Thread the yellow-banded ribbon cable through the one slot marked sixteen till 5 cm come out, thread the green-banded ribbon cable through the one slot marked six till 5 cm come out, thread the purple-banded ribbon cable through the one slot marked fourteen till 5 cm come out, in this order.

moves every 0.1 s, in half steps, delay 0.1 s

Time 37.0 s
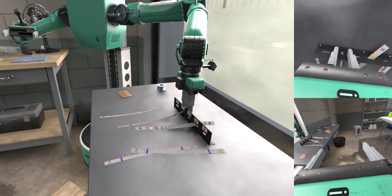C524 R350517472539510409409491460110e269529592 L537576392500600500525500403026e556490478

hold
hold
hold
L498498504500500500481
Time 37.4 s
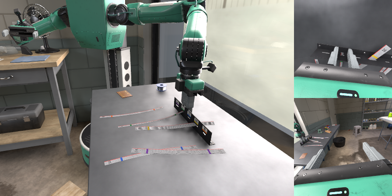C524 R350517473539510409409491460110e269529592 L537577392500600500525500403026e556492478

hold
hold
L500496503500500500497
hold
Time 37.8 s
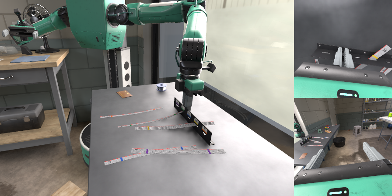C524 R350517473539510409409491460110e269529592 L536577392500600500525500403007e556492478

hold
L504498505
L508496506
L521496508
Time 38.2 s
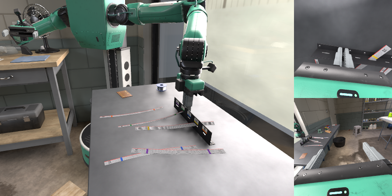C524 R350517473539510409409492460110e269529592 L537577392500600500525501403006e556492478

L536498514
L547500517
L554500519499500498500
L550496517
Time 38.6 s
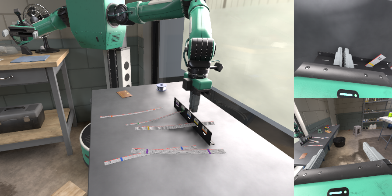C524 R350517473539510409409491460110e269529592 L546577395500600500525500403006e556484479

L539494514
L525496510
hold
hold
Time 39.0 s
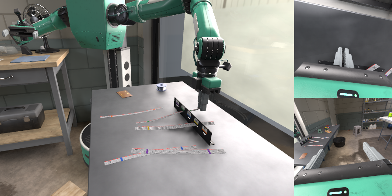C524 R350517473539510409409491460110e269529592 L552577396500600500525500403006e555480480

hold
L500496503500500500525
hold
hold
hold
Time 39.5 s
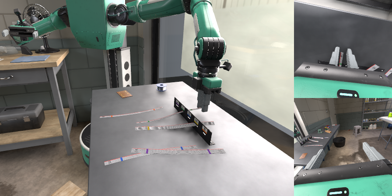C524 R350517473539510409409491460110e269529592 L552577396500600500525500403031e555480480

L496488501
L493472498
L480458486
L454450466500502500500
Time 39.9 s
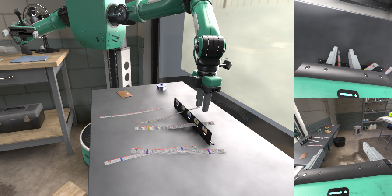C524 R350517473539510409409491460110e269529592 L551573396500600500525500403031e555479480

L438456453500504500496
L438470451500508500500e497652484
L444482454500510500500e478674474
L437490449500510500500
